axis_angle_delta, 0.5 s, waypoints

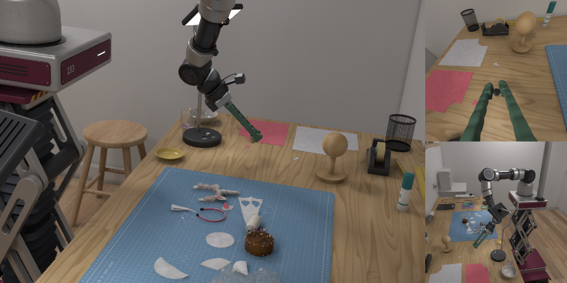R 528 353 72, 66 23 -72, 33 -94 -1, 13. Camera 703 -1132 640, -18 91 -37, 97 22 7

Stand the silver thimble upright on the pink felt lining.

position: -3.9 -18.7 1.5; rotation: -0.01 0.00 -1.00 25.1; gripper: 0.8
